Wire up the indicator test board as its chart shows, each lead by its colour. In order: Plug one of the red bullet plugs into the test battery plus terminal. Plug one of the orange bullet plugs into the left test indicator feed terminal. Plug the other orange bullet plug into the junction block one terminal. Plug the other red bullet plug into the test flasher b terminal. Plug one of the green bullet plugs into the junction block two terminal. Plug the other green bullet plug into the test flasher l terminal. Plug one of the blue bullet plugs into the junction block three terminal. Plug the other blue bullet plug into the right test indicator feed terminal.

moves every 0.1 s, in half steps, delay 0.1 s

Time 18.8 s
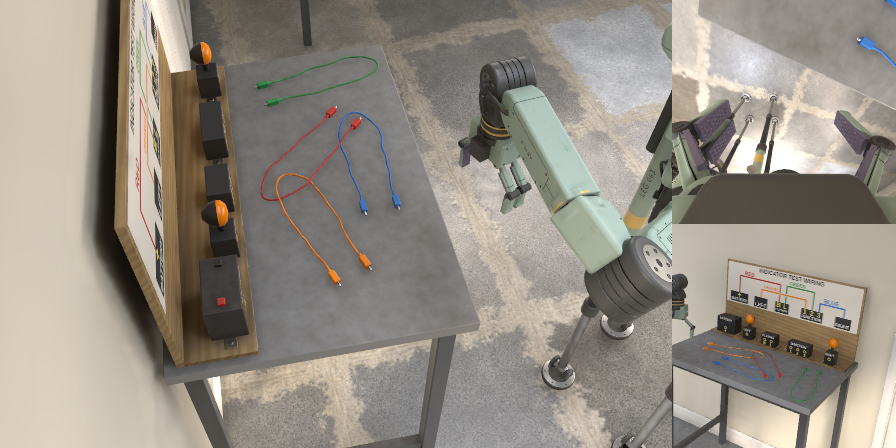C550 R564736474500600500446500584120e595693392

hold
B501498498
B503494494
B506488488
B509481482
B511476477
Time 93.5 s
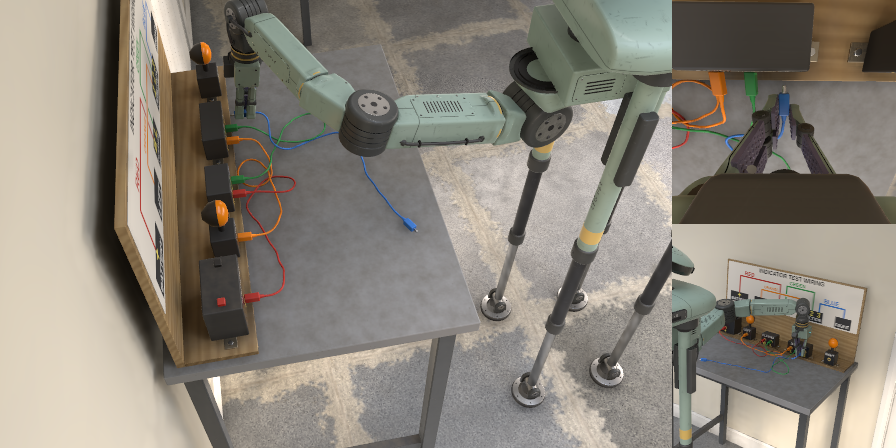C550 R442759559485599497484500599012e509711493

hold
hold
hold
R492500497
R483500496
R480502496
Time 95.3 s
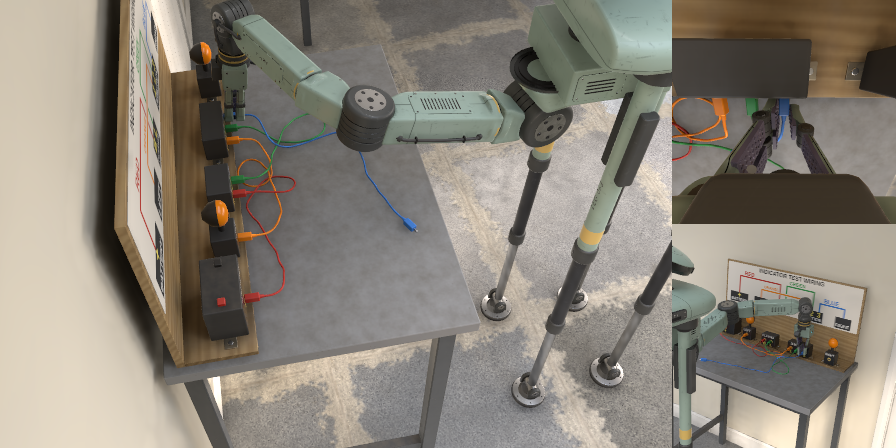C550 R436759558486599498483500599012e508712496

hold
hold
R503500500500500497516
hold
hold
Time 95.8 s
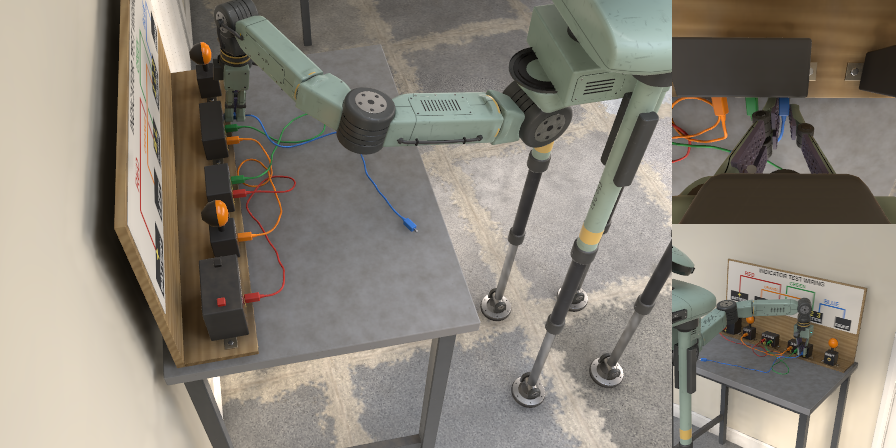C550 R437759558484599498484500599012e508712495

R502500499
hold
hold
hold
R500496500
R502488499500498500500
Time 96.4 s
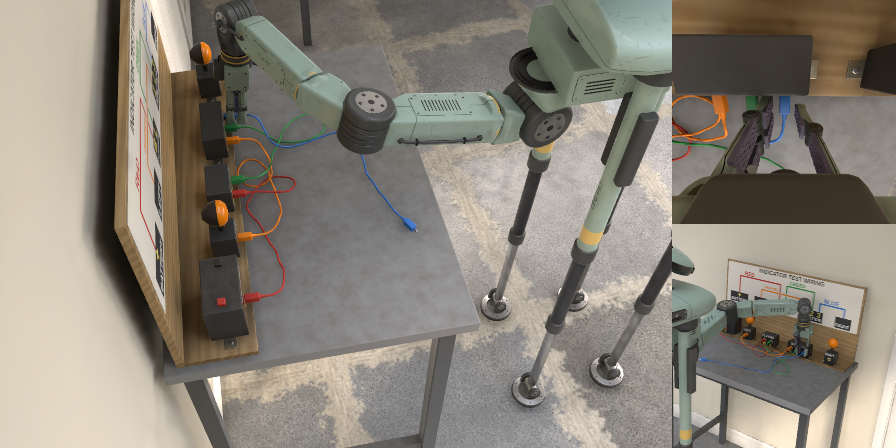C550 R437760558485599498484500599028e509712495

R513476491500492500500
R526466478500484500500
R549464458500468500500
R571470442500452500500
R588484427500442497500
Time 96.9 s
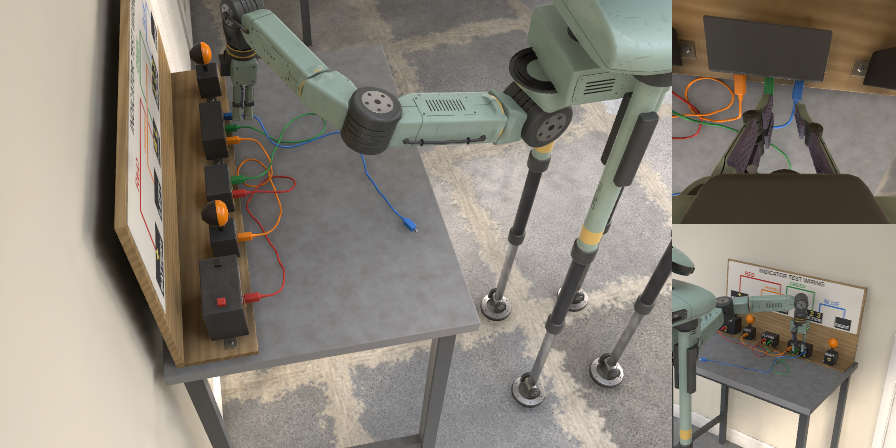C550 R443753553485599496470500595028e512708489

R599494418500436497500
R605500413500432497500
R606500415500430497500
R604500416500432497500
R603500414502432496500
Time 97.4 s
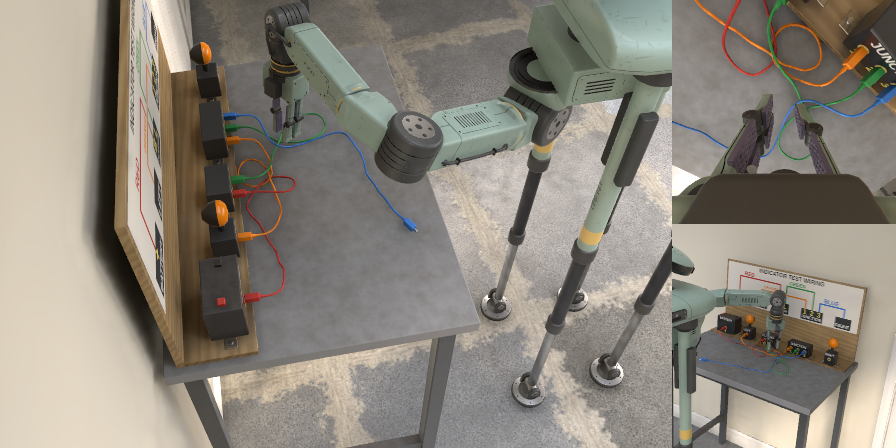C550 R469751532490599489422499562028e527702465

R605500413502430496500
R607502413500430497500
R606500415500430497500e607494435
R603500417502432496500e614496442
R606504415502430496500e626496447
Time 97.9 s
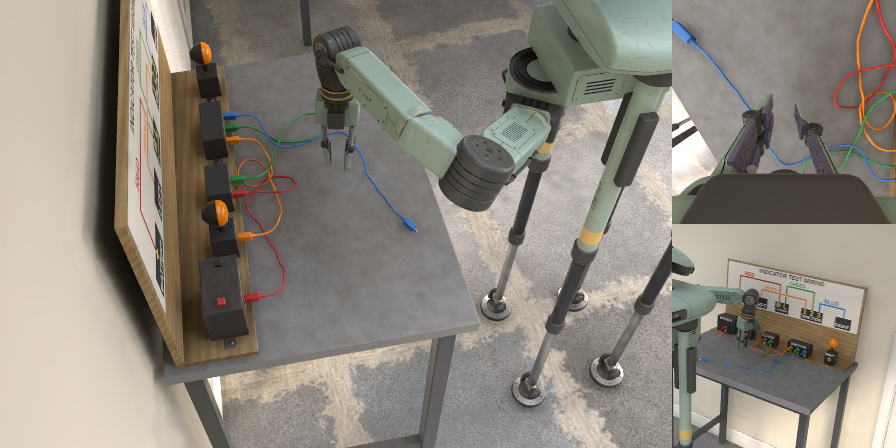C550 R495751511497599486401499510028e553698446

R604508416500432497500
R594520425500438497500
R580530434502446499500
R558532453502462499500
R536528472500478497500
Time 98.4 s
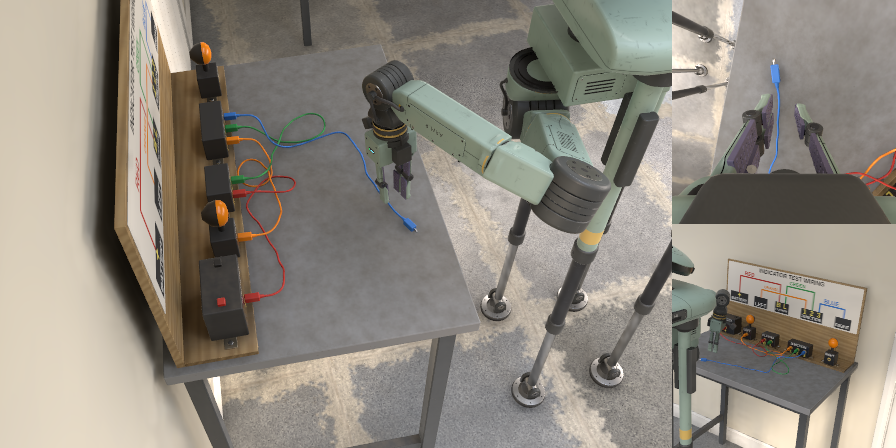C550 R524755488506599489415499447028e588700435

R515520487499490498500
R505510496499496498500
hold
R500500500
hold
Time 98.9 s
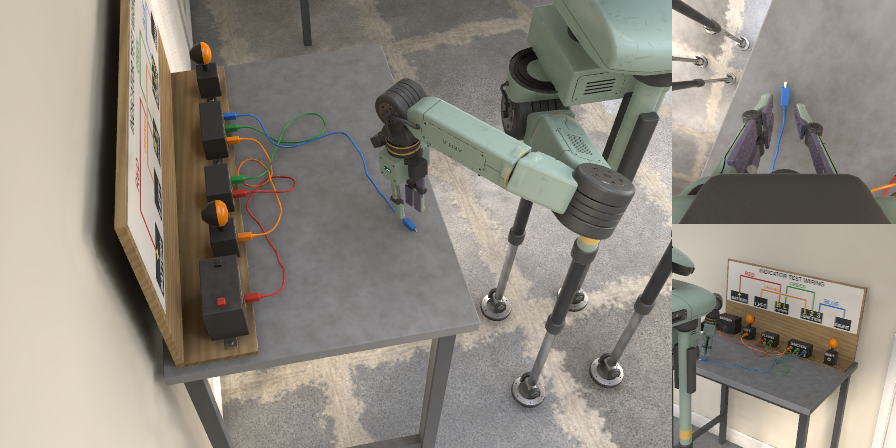C550 R529759484508599490422500438028e595702434

hold
R500504500
R500508500500502500500
R500520500500506500500
R500532497500508500500
R500536497500508500500
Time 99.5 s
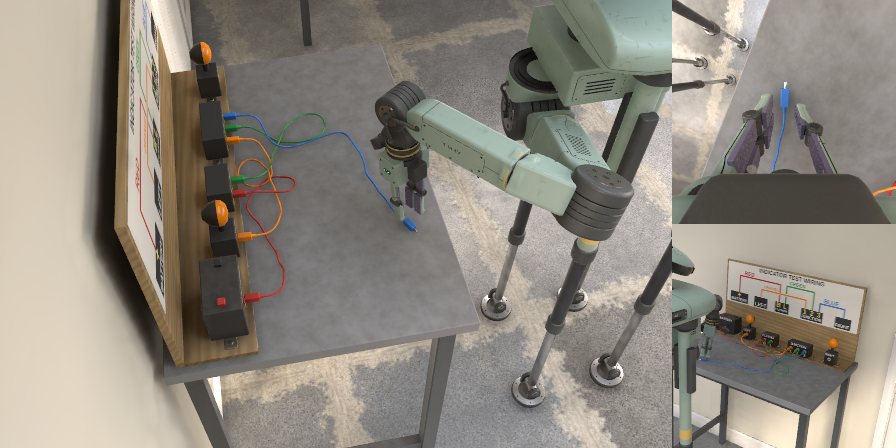C550 R529761484508599490420500440028e594703434

R500532500
R498518501
R500506500500500500472
hold
R500504500
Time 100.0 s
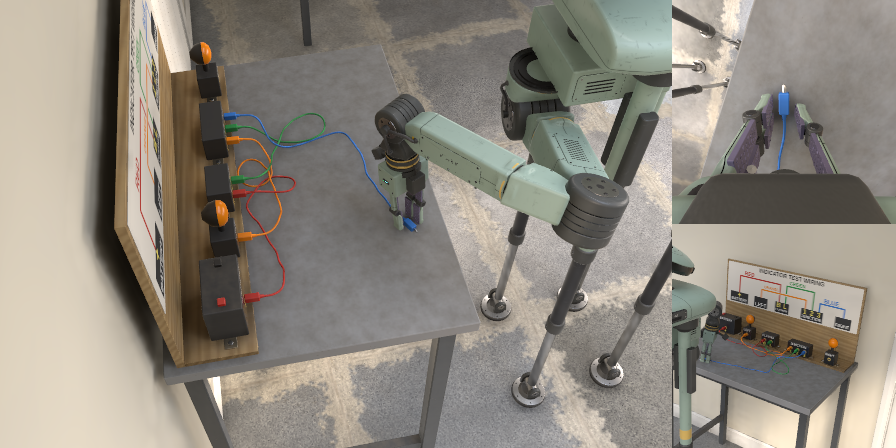C550 R529768484508599489418500442026e594706433

hold
hold
hold
R500498500
R498490501
